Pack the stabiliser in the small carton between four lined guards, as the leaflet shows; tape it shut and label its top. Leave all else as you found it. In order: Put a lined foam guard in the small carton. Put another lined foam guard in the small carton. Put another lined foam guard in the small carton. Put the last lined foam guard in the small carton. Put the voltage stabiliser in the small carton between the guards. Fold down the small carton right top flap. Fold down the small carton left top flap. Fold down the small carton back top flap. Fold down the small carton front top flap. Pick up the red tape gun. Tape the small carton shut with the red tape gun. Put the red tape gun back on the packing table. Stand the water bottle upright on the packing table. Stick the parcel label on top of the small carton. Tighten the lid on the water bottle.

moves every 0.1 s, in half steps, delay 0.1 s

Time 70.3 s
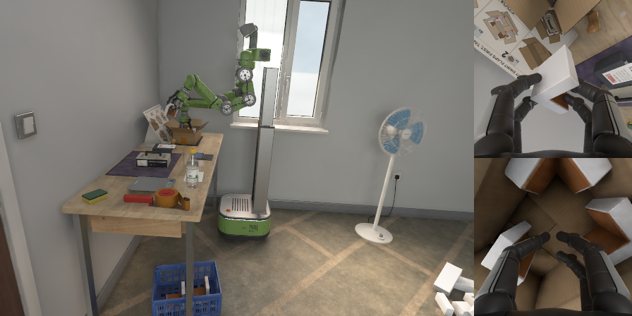C519 R401653810505600504425506434007t518489647i518512647m482512647r482440647e470585836 L384591756438579500553541426031t518522646i518475646m482477646r482525646e486586756

R527520524507500493500 Li499510497m499509497r499490498
R531510526508500491500 Li499510498m499509497r499490498
R532506527508500491500 Li499510498m499509497r499490498
R529504521507500493500 Li499510498m499509497r499490498
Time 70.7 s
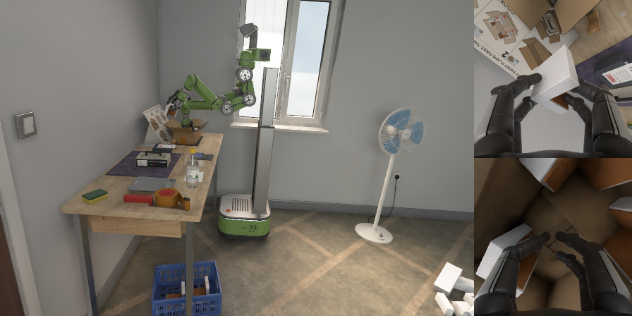C519 R407656814510599509425514435007t518489647i518511647m482511647r482440647e472586837 L385591756438579500553541426031t518522646i518475646m482477646r482525646e486586756

R525500513 Li499510497m499509497r499491498
R518498509502500497500 Li499510497m499509497r499491498
R510500511 Li499510497m499509497r499491498
R503500514r500499500 Li499510498m499509498r499490498
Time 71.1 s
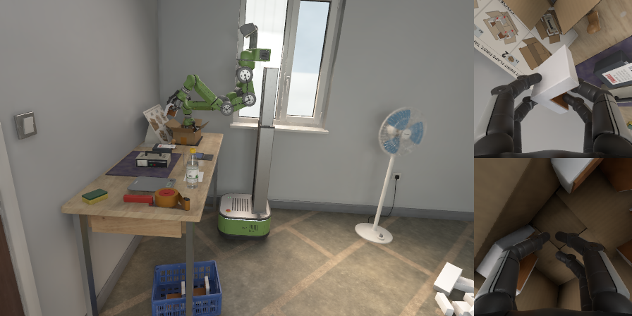C519 R411656817513598511426518435007t518489647i518511647m482511647r482440647e474587838 L385591756438579500553541426031t518522646i518475646m482477646r482525646e486586756

R500500514r500499499 Li499510498m499509498r499490498
R501498510 Li499510498m499509498r499490498
Li499510498m499509497r499491498
R498492499499500502500 Li499510498m499509497r499491498
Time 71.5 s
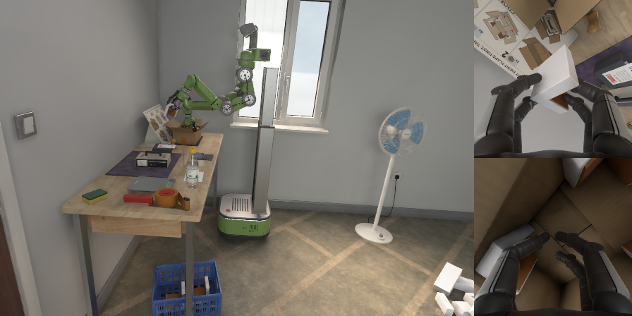C519 R411656820514598512426518435007t518489647i518511647m482511647r482439646e474587839 L384591756438579500553541426031t518522646i518475647m482477647r482524646e486586756

R490482489r500500501 Li498510498m499510497r498491498
R488460485498500503500 Li498510498m498509497r498491498
R490434489497500505500 Li498510498m498509497r498491498
R496414495494500506500 Li498510498m498509497r498491498
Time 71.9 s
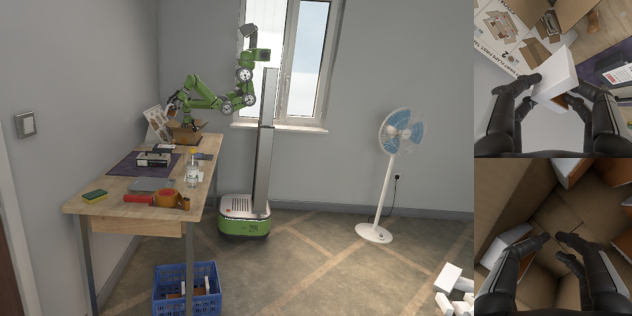C519 R409651817512599510425516435007t518489647i518511647m482511647r482439647e473585839 L384591756439579500553541426031t518522646i518475647m482477646r482525646e486586756

R499404497493500507500 Li498510497m498509497r498491498
R499404497493500507500 Li498510497m498509497r498491498
R497406498494500506500 Li498510497m498509497r498491498
R497420498495500504500 Li498510498m498509497r498491498
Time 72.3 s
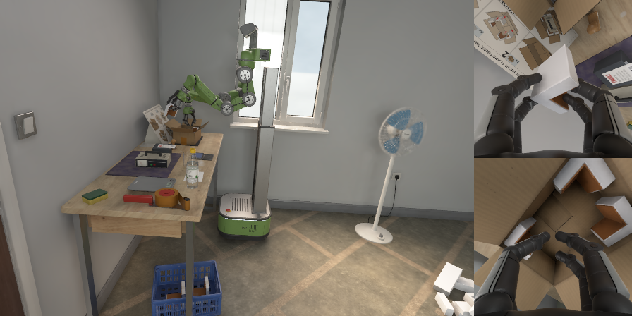C519 R408631816506600506425508435007t518489647i518511647m482511647r482439647e476579840 L385591756438579500553541426031t518522646i518475647m482477646r482525646e486586756

R497438498 Li498510498m498509497r498491498
R500462500499500502500 Li498510498m498509497r498491498
Re497496501 Li498510497m498509497r498491498
R503496499 Li498510497m498509497r498491498
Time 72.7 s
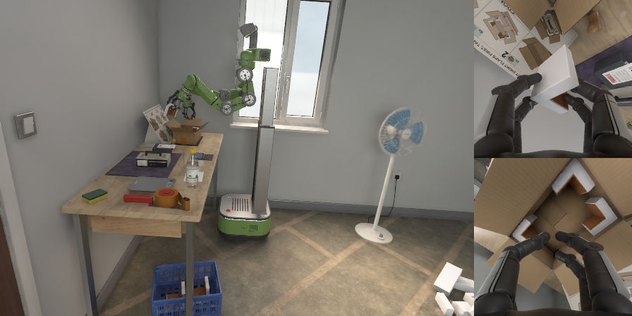C519 R407620816503600504425505434007t518489647i518511647m482511647r482439647e476573840 L384592756439579500553541426031t518522646i518475647m482477646r482525646e486587756

Li498510497m498509497r498491498
Li498510498m498509497r498491498
R501498510500506500500t500486500i500514500m500514500r500536500 Li498510498m498509497r498491498
R499498523501518506500t500485500i500515500m500515500r500535500 Li498510498m498509497r498491498
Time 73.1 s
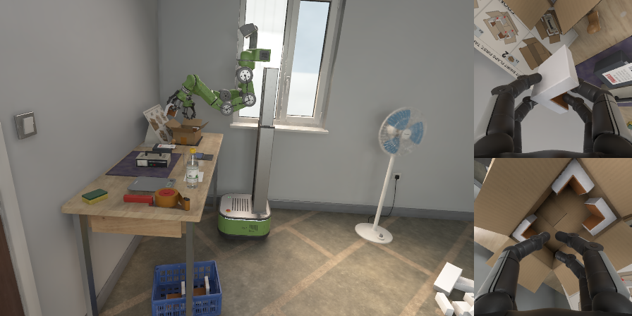C519 R407620816504600504424505435007t518488647i518512647m482511647r482440647e476573840 L385591756438579500553541426031t518522646i518475647m482477646r482525646e486587756

R498496541501532510500 Li498510497m498509497r498491498
R497494557500544514500i500506500 Li498510497m498509497r498491498
R494492570502552515500 Li498510497m498509497r498491498
R493492571501556517500 Li498510498m498509497r498491498
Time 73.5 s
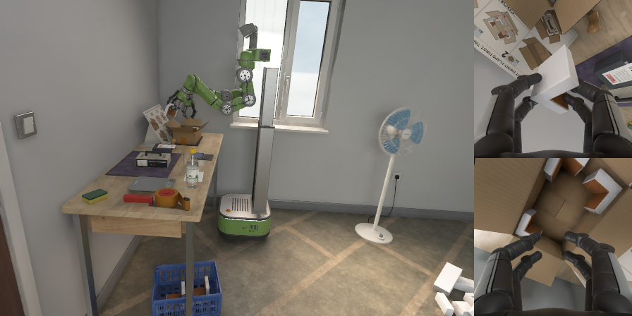C519 R405619825497600504410499456036t518474647i518526647m482526647r482473647e479575843 L384591756438579500553541426031t518522646i518475647m482477646r482525646e486587756

R493492571498556518500 Li498510498m498509497r498491498
R492494568497556519500 Li498510498m498509497r498491498
R493494567497556519500 L504500512498500499500i498510497m498509497r498491498
R495494568495556518500 L512504534496498495500i498510497m498509497r498491498
